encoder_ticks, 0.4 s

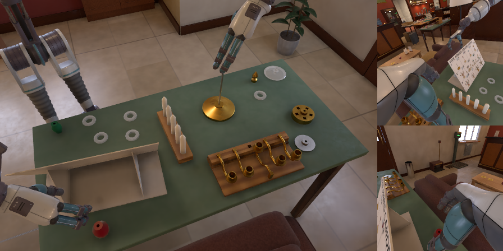R joints 99 49 -110 90 106 -24 19, 760 -157 222, -15 46 -88, 95 31 0, 81, tips 22 3 154, 34 105 155, 9 105 154. L joints 104 64 -94 75 131 -75 -44, 690 431 403, -28 -20 -94, -57 82 0, 119, tips 22 14 152, 30 -130 154, 6 -130 154. Torso joints 549. Base. Camera 1189 -89 941, -49 37 -79, 61 80 0
3175,2610,793,3068,3257,1777,2263,81,22,3,154,34,105,155,9,105,154,3236,2779,978,2900,3541,1191,1550,119,22,14,152,30,-130,154,6,-130,154,549,0,0,2048

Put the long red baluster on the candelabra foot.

2992,2545,930,2915,3412,1758,2017,65,22,16,153,34,97,155,9,97,154,3233,2777,977,2898,3543,1191,1549,119,22,14,152,30,-130,154,6,-130,154,549,0,0,2048
